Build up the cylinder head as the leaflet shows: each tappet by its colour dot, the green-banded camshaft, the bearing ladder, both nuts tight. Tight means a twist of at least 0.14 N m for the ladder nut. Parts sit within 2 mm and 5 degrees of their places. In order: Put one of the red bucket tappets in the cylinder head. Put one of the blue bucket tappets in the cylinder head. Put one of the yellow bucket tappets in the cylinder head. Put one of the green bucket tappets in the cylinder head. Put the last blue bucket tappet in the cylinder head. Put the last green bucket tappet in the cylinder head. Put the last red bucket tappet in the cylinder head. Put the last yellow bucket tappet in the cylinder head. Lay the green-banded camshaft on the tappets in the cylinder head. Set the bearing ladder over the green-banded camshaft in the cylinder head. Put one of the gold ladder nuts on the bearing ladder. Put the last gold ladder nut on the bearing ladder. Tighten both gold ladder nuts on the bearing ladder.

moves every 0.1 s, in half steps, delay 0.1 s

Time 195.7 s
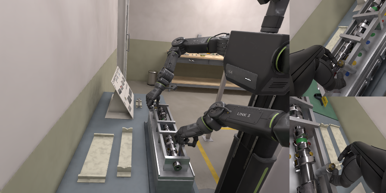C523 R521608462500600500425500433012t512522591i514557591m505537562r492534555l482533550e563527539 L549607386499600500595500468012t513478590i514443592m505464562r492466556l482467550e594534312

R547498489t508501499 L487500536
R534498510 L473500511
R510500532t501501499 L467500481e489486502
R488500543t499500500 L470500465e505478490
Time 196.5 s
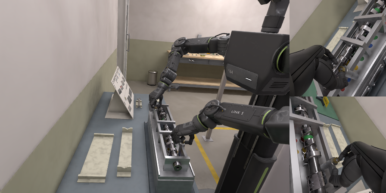C523 R524607466500600500426500433013t514522590i514558592m505537562r492534555l482533550e567527542 L545607387499600500595501468013t516479591i514443592m505464562r492466556l482467550e592534314

R500498459 L537500517
R523498457 L532498538
R540498469 L513498547
R549498482t505501500 L496500547
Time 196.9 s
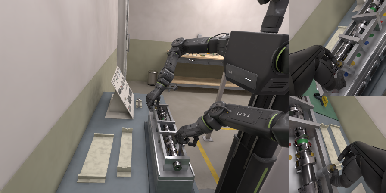C523 R522608461500600500425500433013t510521591i514557592m505537562r492534555l482533550e563528539 L549607387499600500595501469014t514478590i514441593m505464562r492466556l482467550e594535313

R540496502t507503499e512498510 L478500520e465500521
R522498524t502501499 L466500496
R495498537 L469498472
R477500543t499500500 L478498458
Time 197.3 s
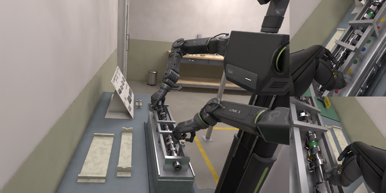C523 R528607461500600500425500433012t515522591i514557592m505537562r492534555l482533550e565529540 L547607392500600500595500468012t514478590i514443592m505464562r492466556l482467550e588536317

R463500528 L498500453t499499500
R458500511 L513500455
R470500482i500497499 L528500480t497497499
R489498461i500499500 L537500505t499499500
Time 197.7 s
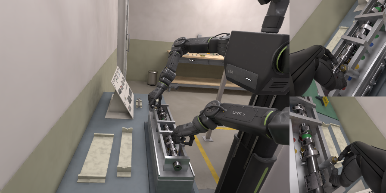C523 R523608466500600500426500433012t514522590i514557592m505537562r492534555l482533550e566527541 L545607386499600500595501468013t514478591i514443592m505464562r492466556l482467550e593534313

R515498457 L534500531t501500500
R536498462 L523500546t501501500
R545498478 L502498547e459514529
R547498492t507502499 L486500535
